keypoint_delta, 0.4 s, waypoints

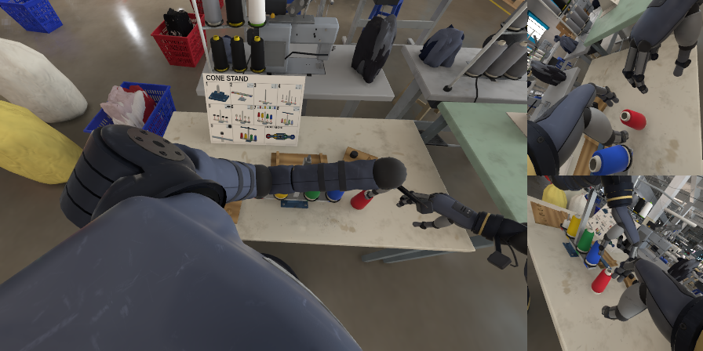R 453 565 189, -31 93 18, -53 -32 79, 60, tips 15 9 125, 24 84 125, 7 84 125, -10 40 66, -21 39 59. L 368 558 267, 0 100 1, -80 0 -60, 60, tips 15 -9 124, 24 -84 126, 6 -84 126, -10 -40 66, -22 -39 59. Base. Head 44 60. Camera 724, 0 87 50, 100 0 0

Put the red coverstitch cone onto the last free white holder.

R500500500502501497497498504t500500500i500500500m500501500r500500500l500500500 L509528516504500485495501509t500500500i500500500m500500500r500500500l500500500 B500500500 E499500
